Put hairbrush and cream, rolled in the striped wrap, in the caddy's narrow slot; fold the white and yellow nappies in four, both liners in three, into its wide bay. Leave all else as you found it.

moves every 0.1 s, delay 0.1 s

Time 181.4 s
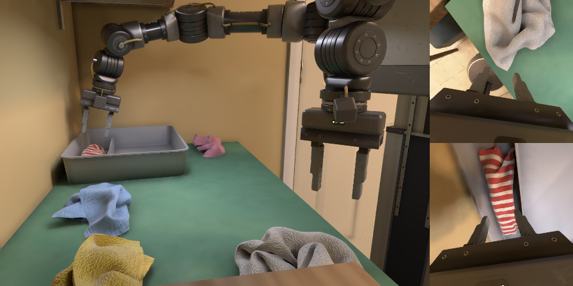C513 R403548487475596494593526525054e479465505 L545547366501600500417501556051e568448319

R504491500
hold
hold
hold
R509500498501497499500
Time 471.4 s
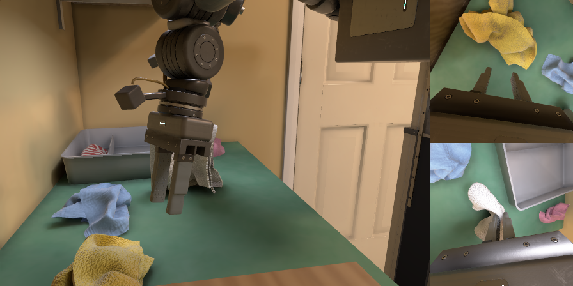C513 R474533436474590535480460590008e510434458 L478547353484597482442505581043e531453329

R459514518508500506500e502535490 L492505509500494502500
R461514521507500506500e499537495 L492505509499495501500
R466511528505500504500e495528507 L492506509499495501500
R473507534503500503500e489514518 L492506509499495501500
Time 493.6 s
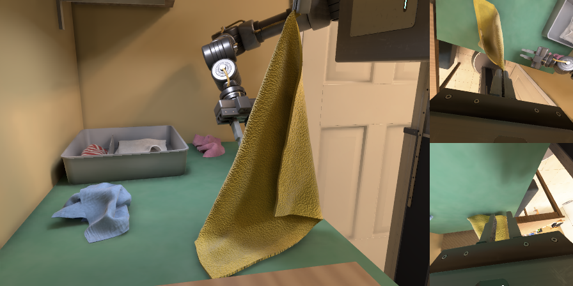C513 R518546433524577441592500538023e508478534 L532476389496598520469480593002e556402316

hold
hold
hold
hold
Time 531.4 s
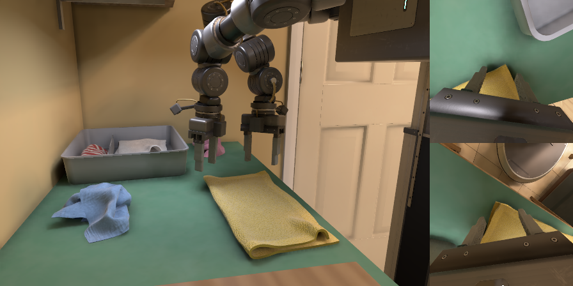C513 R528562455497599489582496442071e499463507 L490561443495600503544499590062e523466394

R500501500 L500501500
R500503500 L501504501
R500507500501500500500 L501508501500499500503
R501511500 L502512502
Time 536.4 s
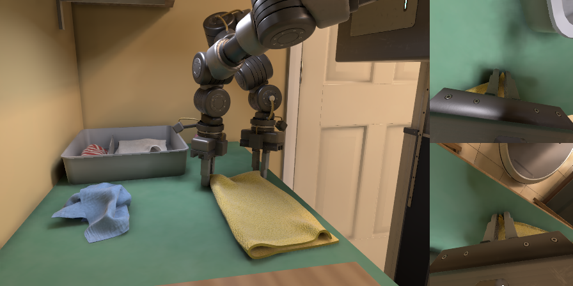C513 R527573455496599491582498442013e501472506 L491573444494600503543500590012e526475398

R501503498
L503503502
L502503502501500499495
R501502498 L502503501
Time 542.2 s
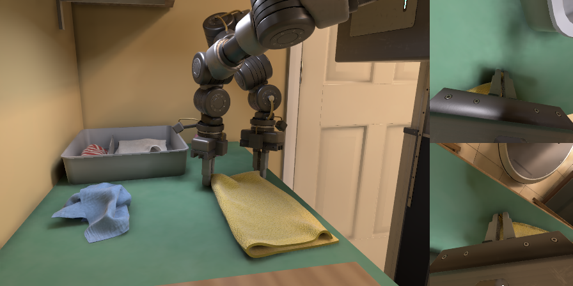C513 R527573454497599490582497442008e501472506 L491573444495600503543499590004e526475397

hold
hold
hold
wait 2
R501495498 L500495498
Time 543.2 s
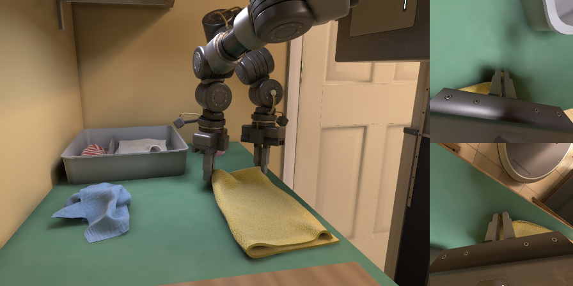C513 R528568453496599490582497442008e500470505 L492569442494600504542499591004e525473394

R503477492501500501500 L503477491502498499500
R503478490 L503477490502497499500
R503478487500500501500 L503477486502496499500
R504478483499499500500 L505477482502495499500
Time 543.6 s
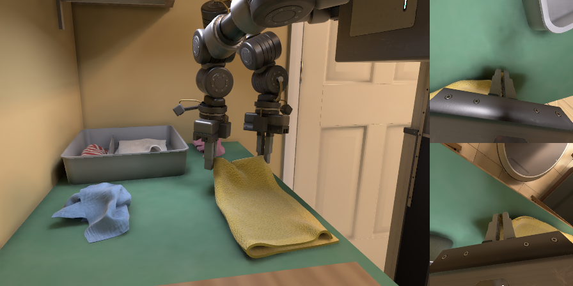C513 R529559449495599490582499442008e499462498 L493558438495600507538496593004e521466383

R505478480e499481480 L505478479502495499500
R506479478499498500500e499480478 L506478478502495499500
R506479477499498500500e501482477 L505479477503494499500
R506480476498498500500e502483479 L506479476503494499500
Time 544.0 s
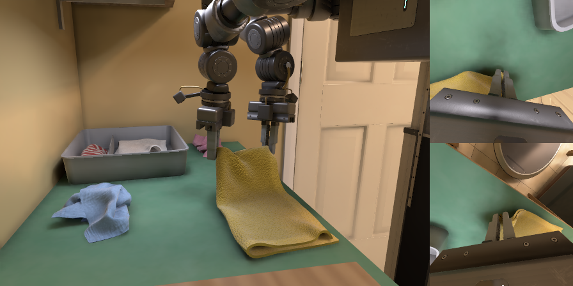C513 R531551442495599489583498444008e499456492 L495551431495599509532493594004e520462373

R506481476 L506480476503494499500
R506484474498499500500 L506484475503493498500
R507488473498499499500 L507489472503492498500
R506492471497499499500 L507492470503492498500
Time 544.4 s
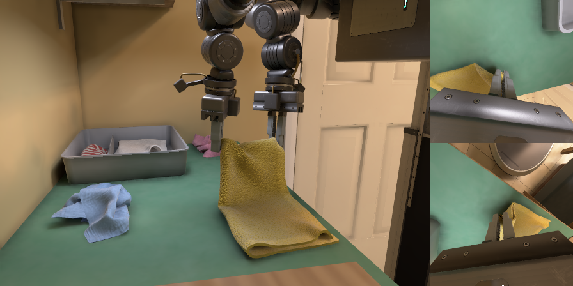C513 R533544431495599486584496445008e500450482 L498543419495599513522488597004e522458356

R506493470 L507493469503492498500
R507494470497499500500 L507494470503492498500
R507495470497499500500 L507496470503492498500
R507500472497498500500 L507501471503492498500
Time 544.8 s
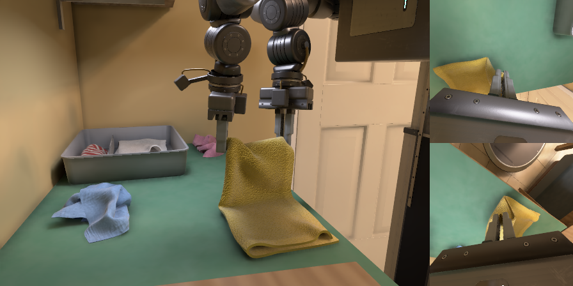C513 R536542419496598483584494446008e502449474 L500541408496599516512484598004e526458342

R507505473e507506479 L506505472503492498500
R506510474498499500500e507507480 L506510473502492499500
R506512474497499500500 L506512474502493499500
R506513475497498500500 L506514474503493499500
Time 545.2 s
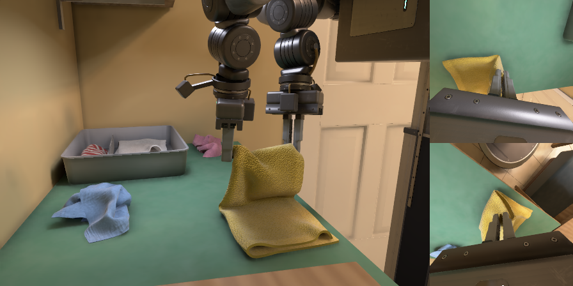C513 R538544410497598480585493448008e505451468 L502543398496598519503481598004e530460333

R506514476497498500500 L506514475503493499500
R505514477 L505514477503493499500
R505515479498499500500 L505515480502493499500
R504515483498499500500 L504516482502494499500
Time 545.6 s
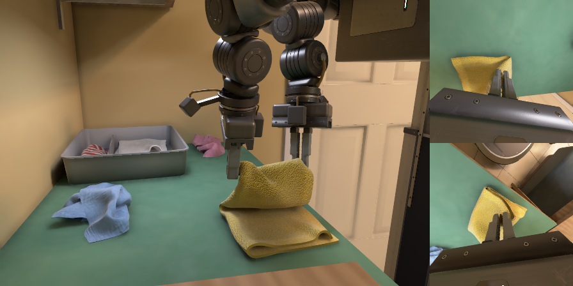C513 R540550400497597477586491450008e509458460 L505550388495597523493477597004e537465322

R504516485498499500500e506521494 L504517485502495499500
R503517487498499500500e506526497 L503517486502495499500
R503517488498499500500e506525498 L503517487502495499500
R503516489498499500500 L502517487501495499500
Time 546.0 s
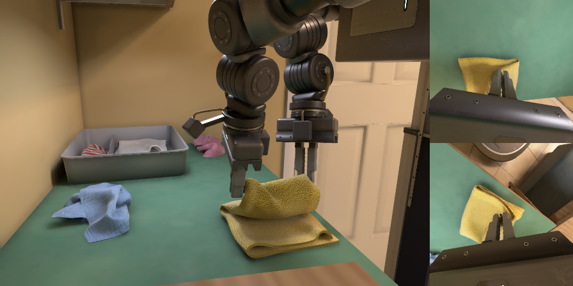C513 R541556395497597475587490451008e510465459 L506555383495597524487475596004e541469318

R503515489 L503517489501496500500
R503515492 L503516492501497500500
R502514494e505518500 L502515494
R502512497e504519503 L501512497
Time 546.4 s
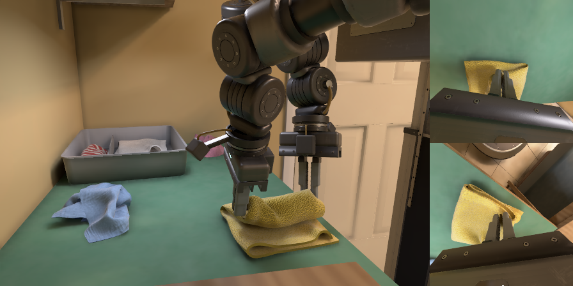C513 R543562391498597474587489452008e513471457 L507562379495597526482474595004e544473315

R501509498e503516504 L500509498
R500505499
hold
L501500500
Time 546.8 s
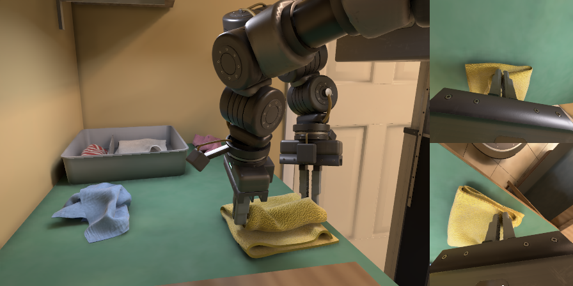C513 R543565390498596474587489452008e514477457 L507565378495597526482474595004e545475315

hold
hold
hold
R501499501500500500510 L500500500500500500512
R501498500500500500518 L501499500500500500520
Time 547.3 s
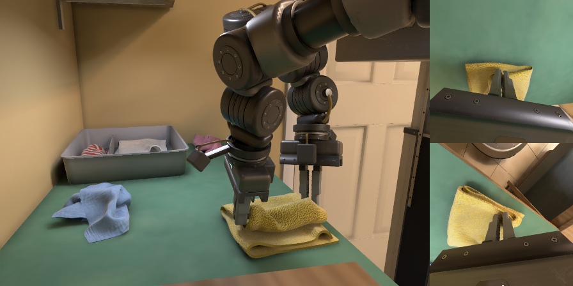C513 R543565390498596474587489452009e514477457 L507565378495597526482474595004e545475315

R501497499 L501498498
R501497497 L501497497
L501498497
L501499498
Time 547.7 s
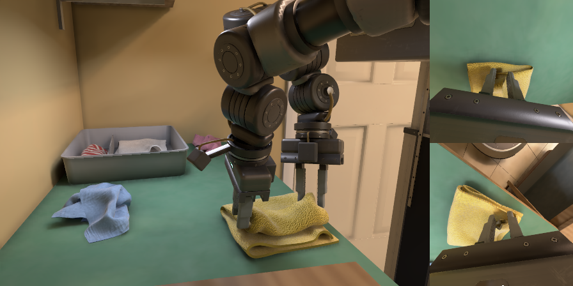C513 R543564390498596474587489452026e514476457 L508564377495597526482474595024e546475314

R500499497499500500500 L501499497
R501498494498500500504 L501498494500500500503
R503496490497500500500 L502496489
R504494487497500500500 L503495486500500500506
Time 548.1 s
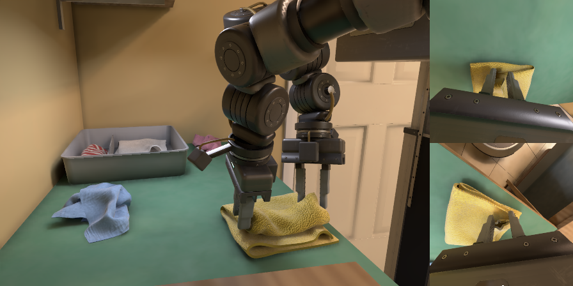C513 R544563387498596472587488452030e515477456 L508564375495597526482474595027e547474312

R504492485496499500500 L503494484
R504490486497499501503 L503493484e506490490
R503486489498499501500 L503489484498500499500
R503481492499498501500 L504485484496500499500
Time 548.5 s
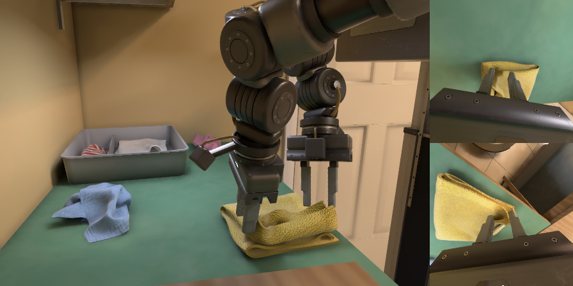C513 R545560382497595468588487454033e516475454 L509561368495597525482475595030e550470308

R502479495500497501500 L504482484494500499500
R501477498501496501504 L504481484494501499500
R499478506502494502500 L506478486495500498500
R496477513503492503500e493474501 L508476488496500498500
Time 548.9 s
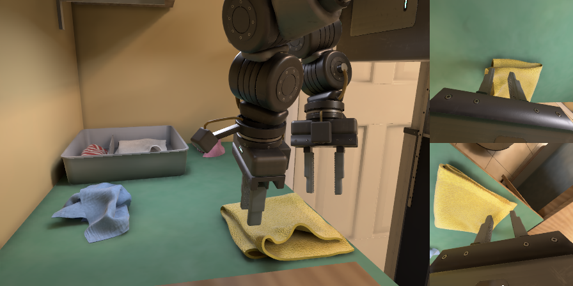C513 R545551381497595469590489458037e515469452 L511554362496598518482482597030e550464306

R494477518504491503500e492474504 L508473491497500499500
R494477518504492503503e492474505 L509472493497500500500
R495481515504493503500e494482505 L508476495498500500500
R496485511503495502500e497485502 L506482496498500499500
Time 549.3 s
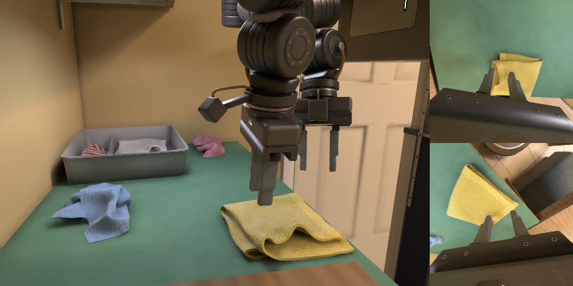C513 R543543387497596472594494467040e513462454 L514544359497599515482485597030e551459304

R497492506502497501500 L503490498
hold
L500500500
hold
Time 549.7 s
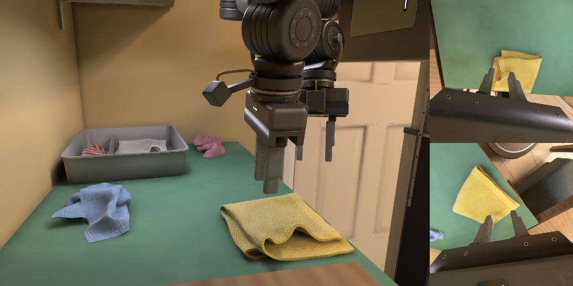C513 R542541389496597474595496471040e511458455 L515541359498599513482486597030e552456303

hold
R500500501500496501500
R498501503501492501500
R495502504502486502500
R494503505502482503503
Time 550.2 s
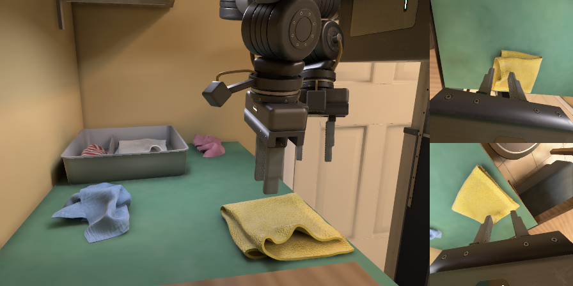C513 R542541390497597475597497475040e511457455 L515541359498599513482486597030e552456303

R494503505502480503500
R494503506503480503500
R493502506503480503500
R493503506502480503500
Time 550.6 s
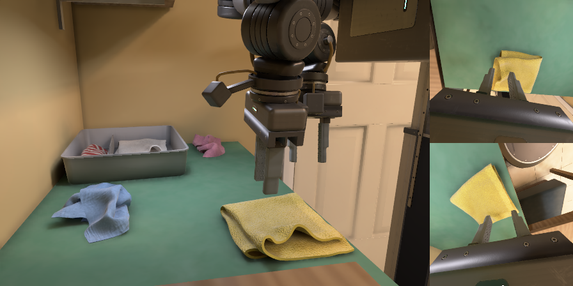C513 R540542392499597477600501500043e510456456 L515541359498599513482486597030e552456303

R493503506502480503500
R493503506503480504503
R494502505503479504500e501490497
R494503505502480503500e500490499
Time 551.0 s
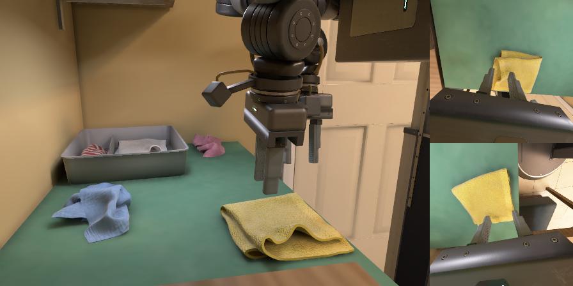C513 R537543394500598481595506530046e510453457 L515541359498599513482486597030e552456303

R494503506502480503500e500492499
R492502506503480503500
R493503506503479503500
R493503506503480503503
